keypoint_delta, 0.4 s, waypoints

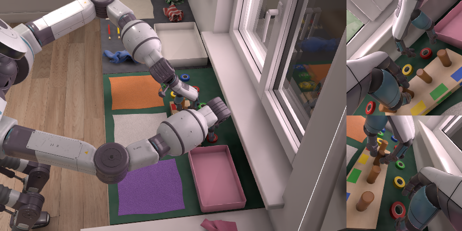R 223 1232 1203, 7 100 -2, 19 1 98, 62, tips 21 16 153, 30 99 154, 6 99 154. L 107 1213 1310, -2 99 12, -100 -2 -3, 12, tips 22 -40 153, 30 -71 154, 6 -73 154. Base. Camera 1287, 3 69 72, 100 -4 0

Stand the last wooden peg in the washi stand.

R500500500498499496501499505t500500500i500500500m500500500 L498500499498501501507500502t500502500i500498500m500498500 B500500500
